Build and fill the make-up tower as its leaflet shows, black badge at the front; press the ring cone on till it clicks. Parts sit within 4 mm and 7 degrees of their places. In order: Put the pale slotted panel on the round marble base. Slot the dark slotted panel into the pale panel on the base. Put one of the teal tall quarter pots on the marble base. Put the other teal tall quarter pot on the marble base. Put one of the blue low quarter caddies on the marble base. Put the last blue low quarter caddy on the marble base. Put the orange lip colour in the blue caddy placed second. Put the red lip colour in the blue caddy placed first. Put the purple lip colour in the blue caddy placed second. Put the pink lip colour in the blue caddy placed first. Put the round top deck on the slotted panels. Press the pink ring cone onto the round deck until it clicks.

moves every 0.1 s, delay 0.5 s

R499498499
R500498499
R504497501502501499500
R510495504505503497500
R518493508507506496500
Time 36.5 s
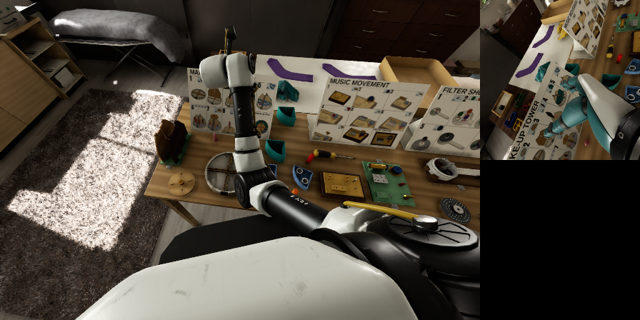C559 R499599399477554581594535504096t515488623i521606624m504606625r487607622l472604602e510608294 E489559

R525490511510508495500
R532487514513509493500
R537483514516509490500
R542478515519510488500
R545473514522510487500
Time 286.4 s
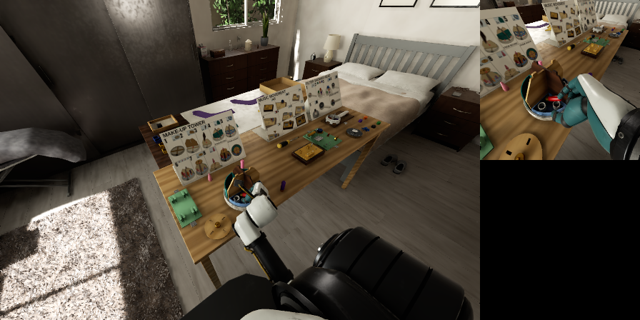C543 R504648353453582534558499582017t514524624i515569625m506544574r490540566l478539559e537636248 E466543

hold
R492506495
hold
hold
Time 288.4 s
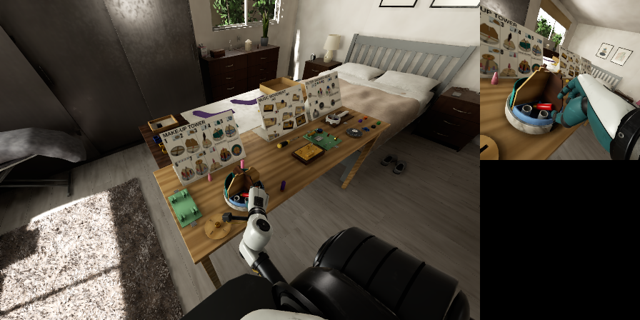C543 R506656357489579560519442579017t514524624i515569625m506544574r490540566l478539559e542634241 E466543

R498510504509494487500
R498509503508495490500
R498507503506496492500
R498505502504497494500
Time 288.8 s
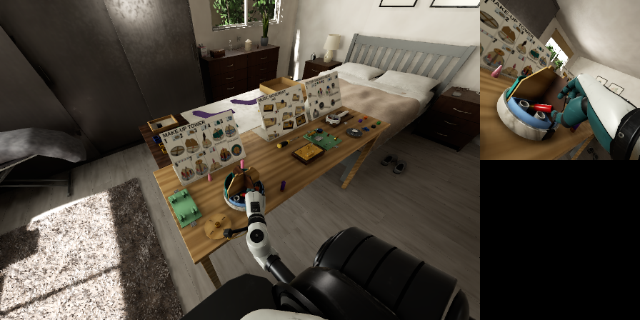C543 R506660360501567574493426567017t514524624i515569625m506544574r490540566l478539559e550633247 E466543

R498504501
hold
hold
hold
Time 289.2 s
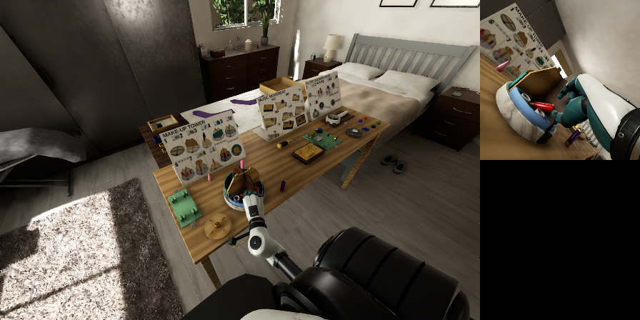C543 R506663362505556583474421555017t514524624i515569625m506544574r490540566l478539559e553632252 E466543

R498502500
hold
hold
R498503501
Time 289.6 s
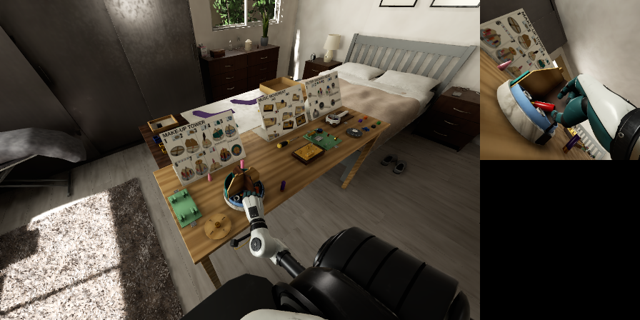C543 R506664362506554584470420553017t514524624i515569625m506544574r490540566l478539559e554632252 E466543

R498503503
R498504505
R498505506500499500500
R498505506
R498504505499499499500
R498504504
R498504504
R498505504500500500500
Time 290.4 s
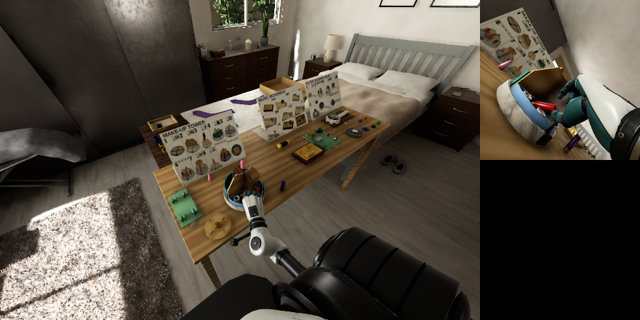C543 R506664364505554584470420553017t514524624i515569625m506544574r490540566l478539559e553632254 E466543

R499505503
R499504503
R498504504
R498504504
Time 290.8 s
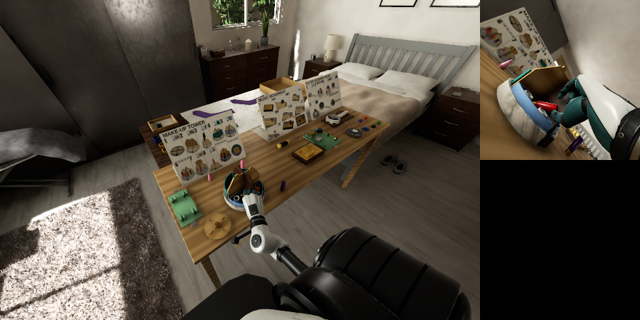C543 R506665366505554584469421553017t514524624i515569625m506544574r490540566l478539559e553632256 E466543

R498504503
R498504503
R498504503
R498504502
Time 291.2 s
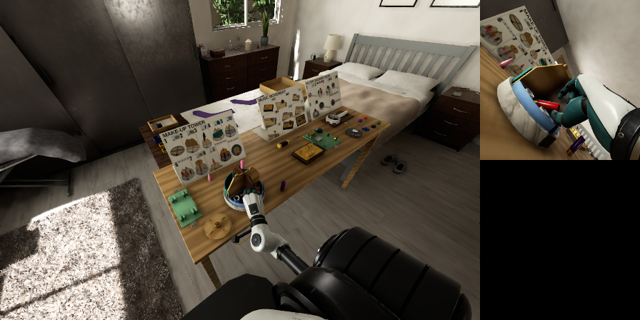C543 R506667368504554584469421553017t514524624i515569625m506544574r490540566l478539559e553632257 E466543

R497499500
Rr499501500
hold
hold
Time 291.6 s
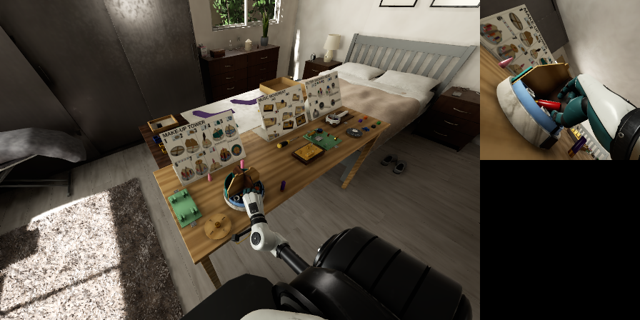C543 R506667369504554584469421553017t514524624i515569625m506544574r490540566l478539559e553632259 E466543

hold
Rr501500500
R498503501
R498503502
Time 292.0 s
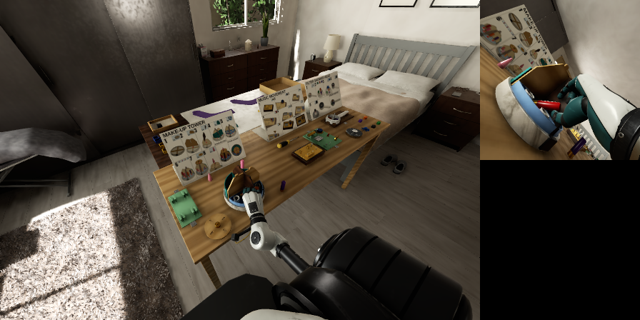C543 R505666369504554584469421553017t514524624i515569625m506544574r490540566l478539559e553632258 E466543

R499503503
Rr499500500
Rt501504500i500496500
R498503502
Ri500496500
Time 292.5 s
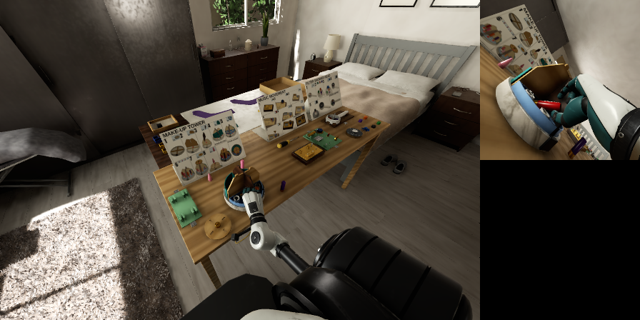C543 R505667369504554584469421553017t514524624i515569625m506544574r491540566l478539559e552632259 E466543

Rt500503500i500495500
Rt500503500
Ri500495500
Rt500503500i500495500
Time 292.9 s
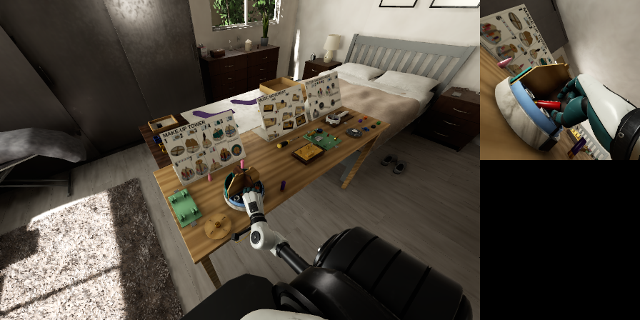C543 R506667370505554584469421552013t515527624i515566625m506544574r490540566l478539559e552632259 E466543

Rt501504499i501494498
Rt502518494i503482493m500500498r500500498l501501498
Rt504531488i506471486m500500497r500500497
Rt504535484i506469483l501501497
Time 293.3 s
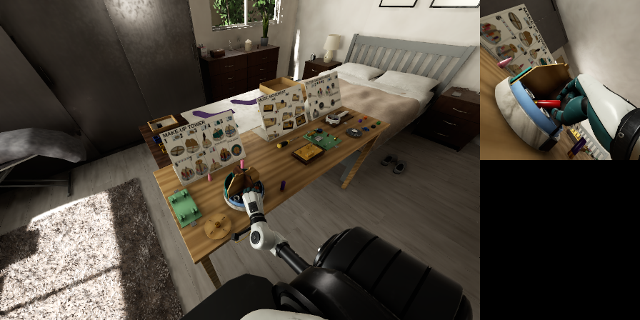C543 R506667370505554584469421552009t515529624i515563626m506544574r490540566l478539559e552632259 E466543

Rt504535484i506469483m500500497r500500497
R498501501m500500497r500500497l501500498
R498497500i506468483m500500497l500500498
R498492499t505532486i505470485m500500497r500500497l500500498
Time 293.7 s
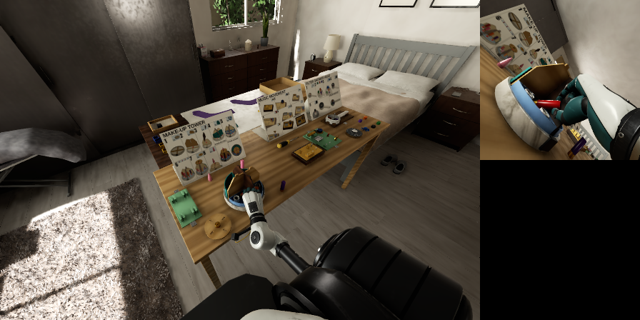C543 R505667370505554584469421552006t515530624i516559625m506544572r490540565l479539558e552632259 E466543

R497489497t504524491i503477490m500500497l500500498
R496486496t503518494i502484494m500500497r500501497l500501498
R495484494t503516495i501486495m500500497r500501497l500501498
R494483494t504516495m500500497l500501498
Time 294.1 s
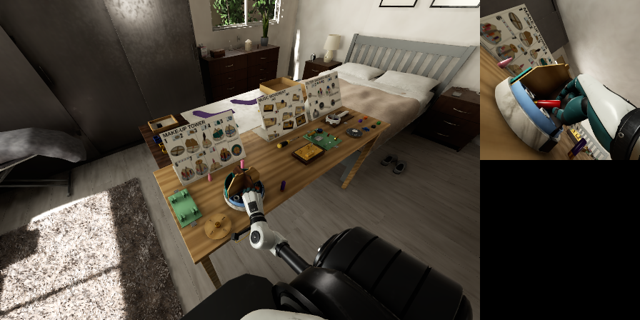C543 R505666369505554584469421553005t514531624i517559625m506544569r490540561l479540555e553632259 E466543

R494486494r500501498l500501498
R495491496
R497497498
Rm500501499r500502499
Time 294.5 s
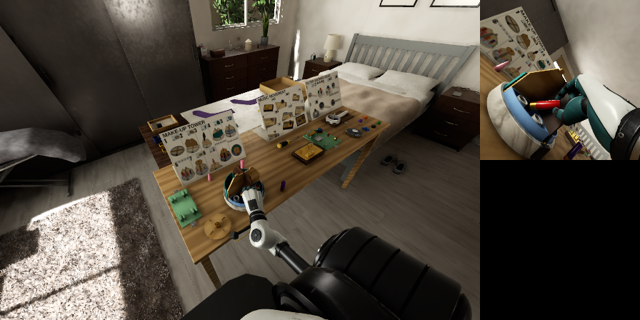C543 R505659368504554584469421553006t514531624i517560625m506544565r490541558l478541553e554632256 E466543

hold
hold
R499495499494500501500
R498488498489500503500
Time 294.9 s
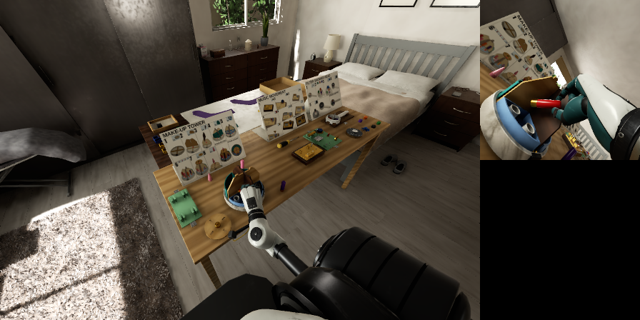C543 R504654366504554584469421553006t516530624i516560625m506544563r490542556l478542551e554632254 E466543

R495484496487498502500t503518494i502484494
R494485495488496497500t503522492i503480492
R492485495490493493500t503525490i503477490
R490487494492491490500t503529489i504474488
R487487493494488487500t504531487i502470485
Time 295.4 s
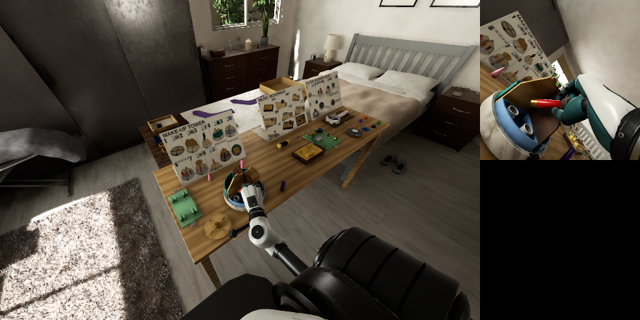C543 R504652366502560580471424558007t516530624i516560625m506545562r490543556l478542551e554632253 E466543

R485487492496486484500t508533485i499467482
R483486491497483482500i504467482
R481488491496481483500i505468483
R479489491496480485500t507535484i506469484
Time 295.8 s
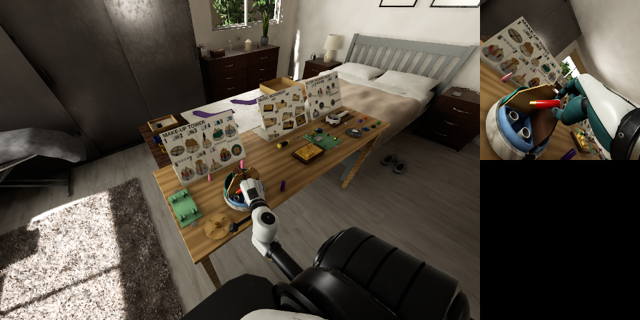C543 R501645362493573568464435567005t512532623i521559625m506545562r490543556l478542551e550633248 E466543

R479491491497480488500
R479496491498481489500
R481503492497483488500
R484509496498485488500
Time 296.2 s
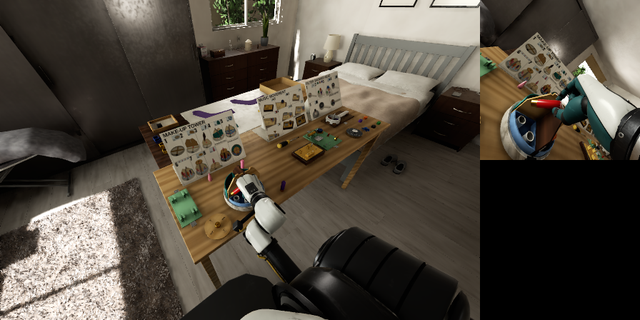C543 R496639358483580558450443564006t516531624i516559625m506545562r490543556l478542551e549633250 E466543

R487514498499488490500
R490520499499491490500
R492522500499492490500t502531486i506471486
R493524500499493490500t500524491i504478491
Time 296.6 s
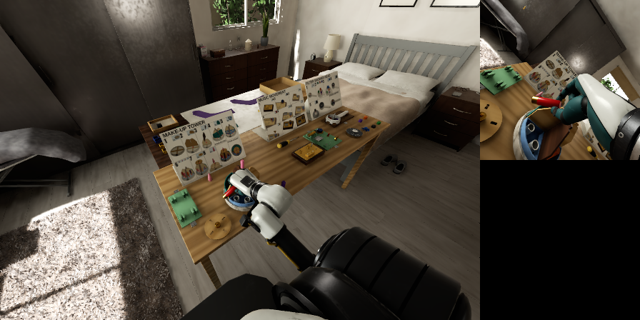C543 R489633353474586544430452553006t518531624i516559625m506545562r490543556l478542551e558629262 E466543

R494526500499494491500t499516495i502486495m500501499r500500499l500501499
R495528501499495491500
R496529502499495491500t500516495m501500500
R497529502500494491500m500499501l501500501
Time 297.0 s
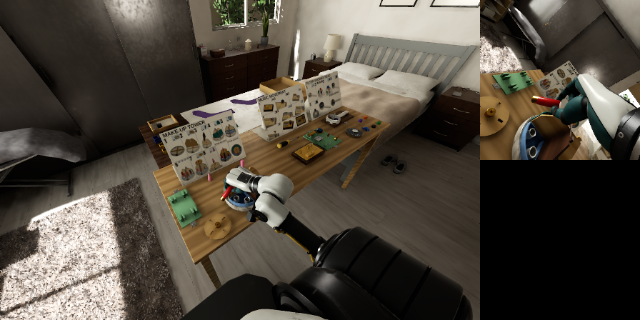C543 R487632353472587540419456538006t518531624i516559625m506545562r490543556l478542551e566624272 E466543

R497530501500494491500
R498531501500494491500
R498530501500494491500
R498529500501493491500
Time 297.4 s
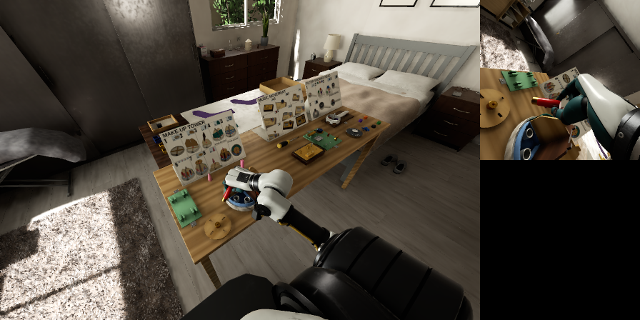C543 R487635355472586542412459524007t517531624i516560625m507546561r490543555l478543550e569621276 E466543

R498528500501492491500
R497527500501492492500
R497526499502491492500
R496525498503490493500
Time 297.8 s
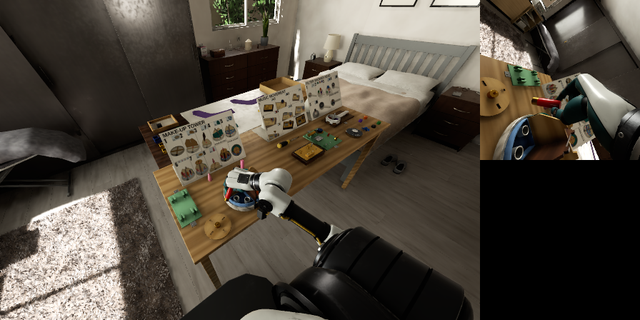C543 R487639357471584546408463510007t517531624i516560625m506545562r490543555l478542551e571619279 E466543

R496523499503490493500
R495521500503490494500t499517495r500500501
R495519502505490494500
R496517504506490494500
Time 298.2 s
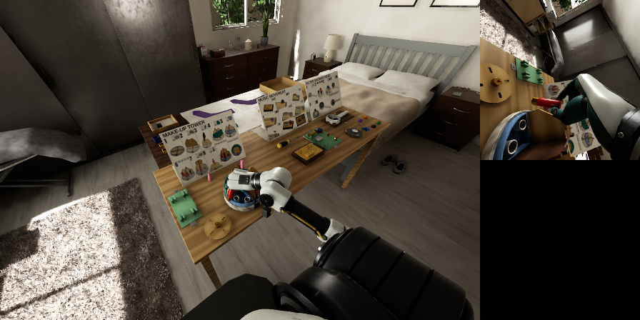C543 R488643360471582550405468496007t517531624i516560625m506545562r490543555l478542551e571617281 E466543

R498516506508490493500
R498513508509491493500
R498512510510491494500
R499513511510491493500
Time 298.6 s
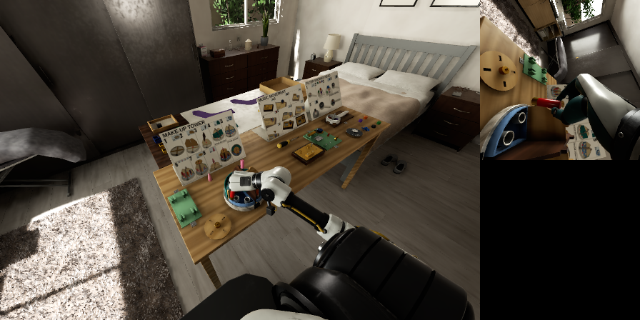C543 R489646363469578554405474482007t515531624i516560625m506545562r490543556l478542551e571617284 E466543

R500513512510492493500
R500513511509493494500
R499513508508494495500
R499512506
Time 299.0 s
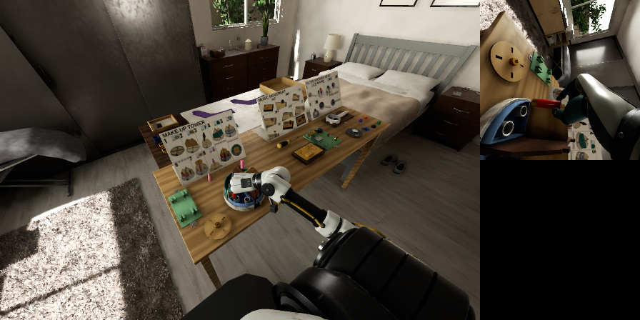C543 R489650365466575556407481469007t515531624i516560625m506545562r490543556l478542551e570617286 E466543

R498510505
R498508504
hold
hold
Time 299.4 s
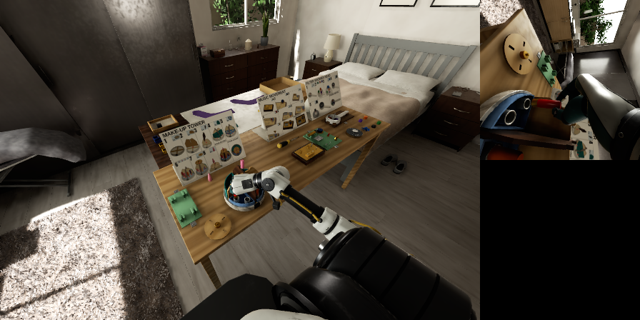C543 R490654368464572559409488459007t515531624i516560625m506545562r490543556l478542551e568617287 E466543

hold
hold
hold
hold
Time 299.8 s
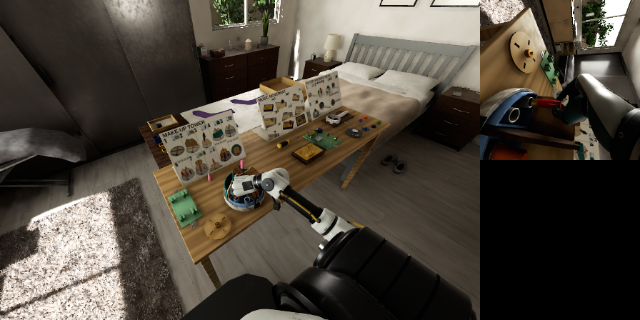C543 R490656368464572559410489459007t515531624i516560625m506545562r490543556l478542551e567618287 E466543

R498503505t502517494
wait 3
R497505504504499496500
R497506504503499495500
R497507503
R497507503
R498508503
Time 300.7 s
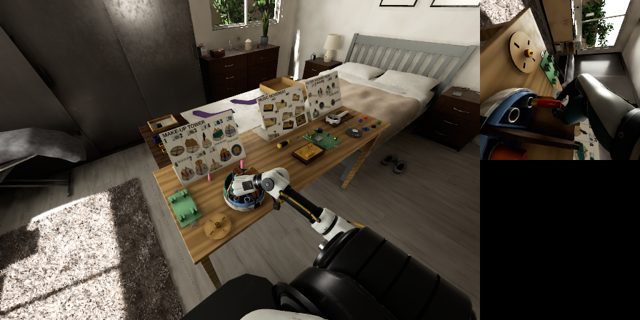C543 R490656368464572559410489459006t515531624i516560625m506545562r490543556l478542551e567618287 E466543

R498507503
R498507503
R498508503
R498509503
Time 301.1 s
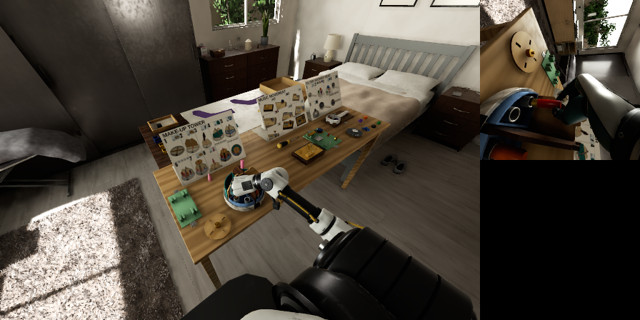C543 R490657368465573559410491458006t515531624i516560625m506545562r490543556l478542551e566619286 E466543

R498509503
R498509503
R498509503
R498509503
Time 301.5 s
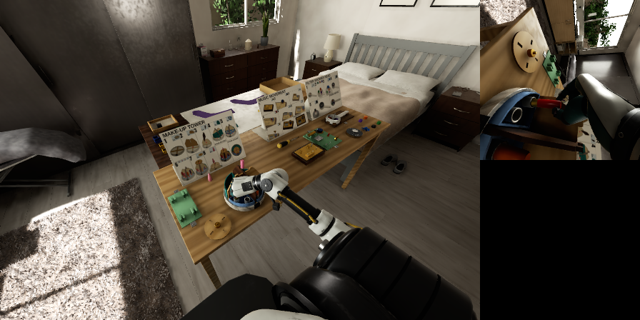C543 R490658368465573559410491458006t515531624i516560625m506545562r490543556l478542551e565620286 E466543

R498509503
R498509503
R498508503
R498507502
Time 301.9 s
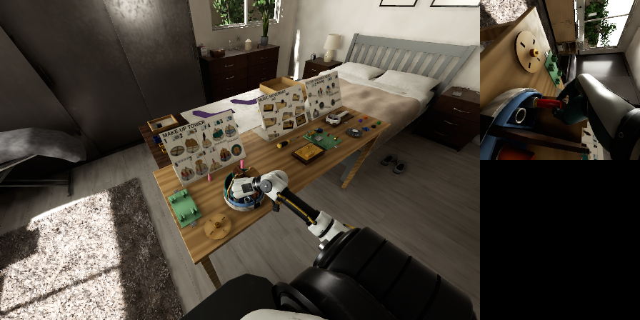C543 R490660368465572560410491458006t515531624i516560625m506545562r490543556l478542551e564621285 E466543

R498507502
R498507502
R498506503
R498507503
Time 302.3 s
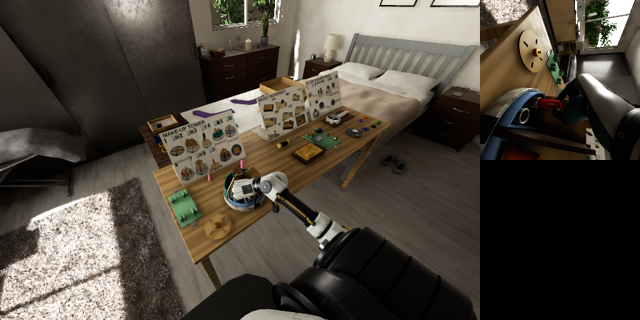C543 R490662368465572560409491458006t515531624i516560625m506545562r490543556l478542551e563622285 E466543

R498508502
R498503502t503520493i503482493
Rt504521492i504480492
hold
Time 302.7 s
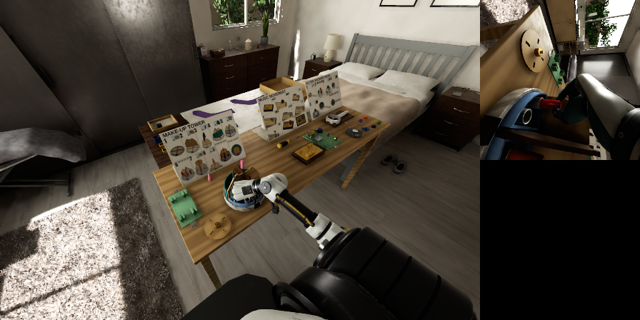C543 R490664368465572560409491458006t515531624i516560625m506545562r490543556l478542551e563622285 E466543

hold
hold
hold
Rt502524491i502476490
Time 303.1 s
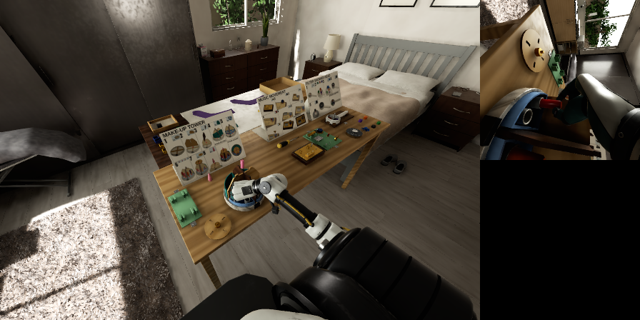C543 R490663368466572560409491458006t515531624i516560625m506545562r490543556l478542551e563622285 E466543

Rt502516495i501484494
Rt500505499i500495499
Rt500499500i500501500
R498505502t500497500i500503500
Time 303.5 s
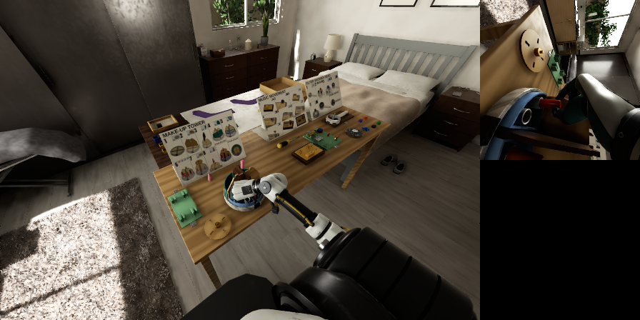C543 R490663368465572560409491458006t516532624i518560625m506545562r490543556l478542551e563622285 E466543

Rt501496500i501505500
Rt500494500i499507500m500499505r500498503l501498502
Rt500496500m500499506r500499503l500499503
Rt499498500m500501507r500498507l500499504
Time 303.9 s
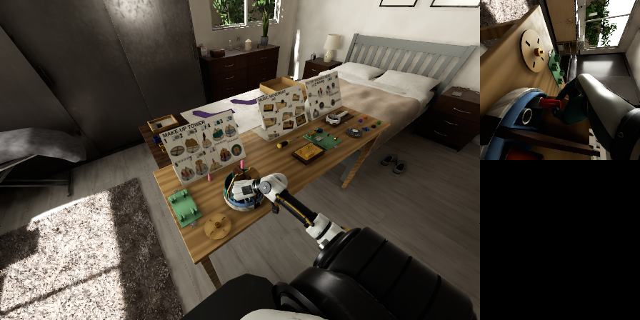C543 R490663368465572560409491458007t516531624i517561626m506545562r490543556l478542551e563622285 E466543

Ri499501500m500500506r500500504l500499503
Rm500500505r500499503l501497504
Rm500500502r500500502l501498503
Rm500500502l501499503
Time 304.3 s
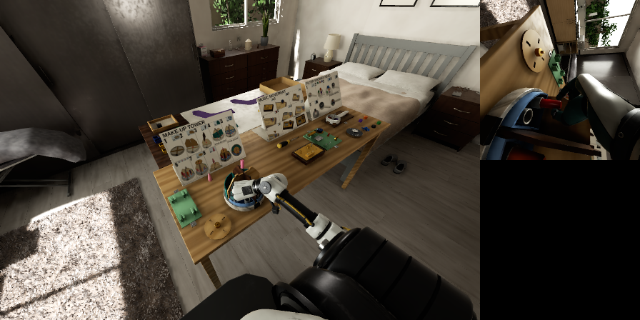C543 R490664368465572560409491458016t516525624i517568626m506544566r490542558l479541553e563622284 E466543

Ri499499500r500500502
R498502503r500500502l500500501
R497493503m500500501l500500501
R496482502t500494500i500506499r500499501
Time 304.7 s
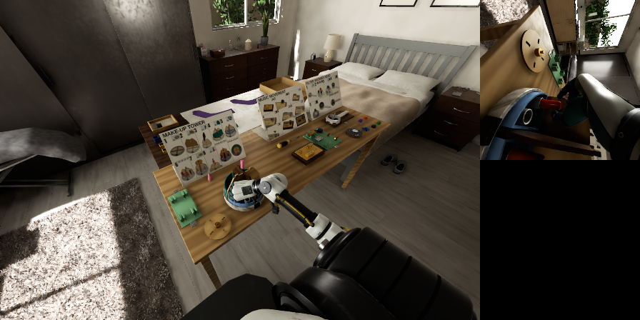C543 R490664368465572560409491458017t515525624i516569626m506544572r490541563l479539557e563622284 E466543

R493473497
R489469493502500498500i500506500
R485469483498503498500
R484473477493508498500
R494486485490516498500
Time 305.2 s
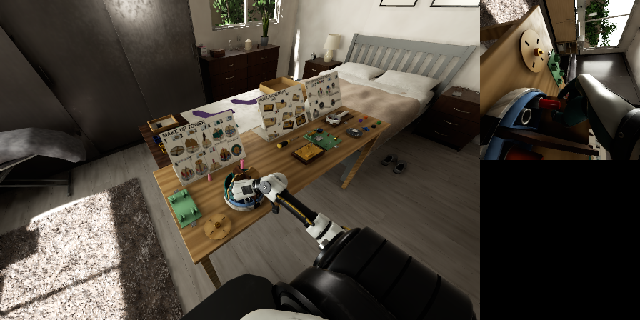C543 R490661368465572560409491459017t515525624i515569626m506544574r490541565l479539559e565620286 E466543

R506502494487523498500
R512512500486528498500
R513513502486529498500
R514513504486530499500
